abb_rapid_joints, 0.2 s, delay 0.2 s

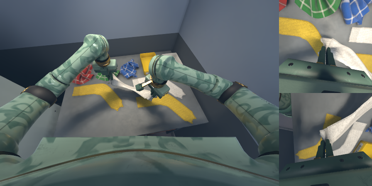R joints 58 25 -68 120 111 -138 9, 366 -75 947, 6 1 -100, 80 60 5, 4. L joints 55 29 -50 99 109 -141 108, 480 174 945, 2 1 -100, 5 -100 -1, 5. Torso joints 364. Base. Head 0 60. Camera 124 1 1383, 50 0 -87, 0 -100 0
T_ROB_R: MoveAbsJ [58.5,25.0,-68.2,120.0,111.0,-138.5,8.5], vmax, fine, tool0;
T_ROB_R: g_MoveTo 4.3;
T_ROB_L: MoveAbsJ [55.0,28.8,-49.8,98.8,109.2,-140.8,108.1], vmax, fine, tool0;
T_ROB_L: g_MoveTo 4.9;
Set_torso [364.0];
Set_base [0.0,0.0,0.0];
Set_head [0.0,60.1];

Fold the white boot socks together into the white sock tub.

T_ROB_R: MoveAbsJ [55.2,31.1,-63.4,122.2,109.2,-138.3,1.0], vmax, fine, tool0;
T_ROB_R: g_MoveTo 6.6;
T_ROB_L: MoveAbsJ [58.1,18.0,-53.5,91.1,103.5,-138.9,112.1], vmax, fine, tool0;
T_ROB_L: g_MoveTo 6.6;
Set_base [0.1,0.2,0.1];
